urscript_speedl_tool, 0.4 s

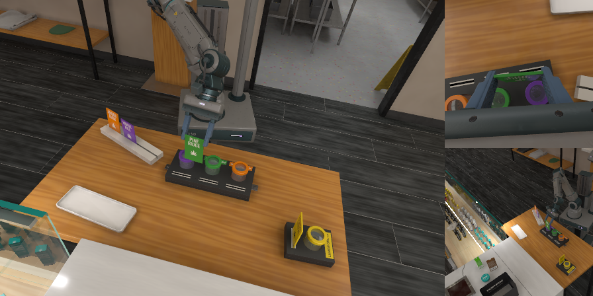R -24 574 646, -19 83 -52, -95 -1 32, 59. Camera 748, 7 68 73, 100 -10 0

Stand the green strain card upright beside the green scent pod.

speedl(in_tool([-0.020, -0.130, 0.088, 0.10, -0.03, -0.18]), a=5)
rq_move(125)
